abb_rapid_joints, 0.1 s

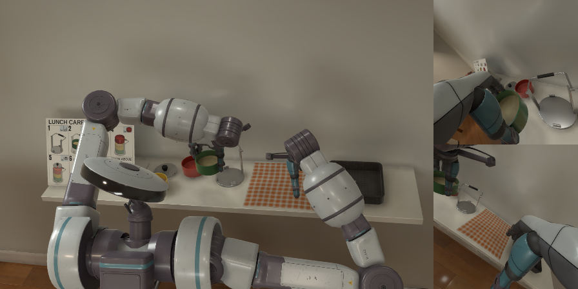R joints 23 76 57 134 88 -101 33, 471 -455 218, 0 0 -100, 100 0 0, 119, tips 21 -14 152, 30 130 154, 6 130 155. L joints 159 3 -102 103 96 -114 146, 620 -119 188, 10 14 -99, -55 -82 -17, 99, tips 21 0 153, 30 -119 154, 6 -118 154. Torso joints 285. Base. Camera -809 -496 1270, 80 19 -57, 15 -98 -12
T_ROB_R: MoveAbsJ [23.1,76.1,57.2,134.4,88.0,-100.9,32.9], vmax, fine, tool0;
T_ROB_R: g_MoveTo 119.0;
T_ROB_R: Set_thumb [21.3,-13.5,151.9];
T_ROB_R: Set_index [30.0,129.5,153.6];
T_ROB_R: Set_middle [5.7,130.2,154.5];
T_ROB_L: MoveAbsJ [159.4,2.5,-102.3,102.9,96.3,-114.0,146.4], vmax, fine, tool0;
T_ROB_L: g_MoveTo 98.6;
T_ROB_L: Set_thumb [21.4,0.3,153.4];
T_ROB_L: Set_index [29.8,-119.1,154.1];
T_ROB_L: Set_middle [5.6,-118.3,154.4];
Set_torso [284.5];
Set_base [0.0,0.0,0.0];

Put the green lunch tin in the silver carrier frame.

T_ROB_R: MoveAbsJ [23.0,76.2,57.0,134.4,87.9,-100.6,33.0], vmax, fine, tool0;
T_ROB_L: MoveAbsJ [158.5,-0.4,-102.5,99.1,91.5,-110.7,139.2], vmax, fine, tool0;
T_ROB_L: g_MoveTo 83.8;
T_ROB_L: Set_thumb [22.2,-18.7,154.1];
T_ROB_L: Set_index [29.2,-106.7,155.5];
T_ROB_L: Set_middle [5.8,-113.9,154.3];
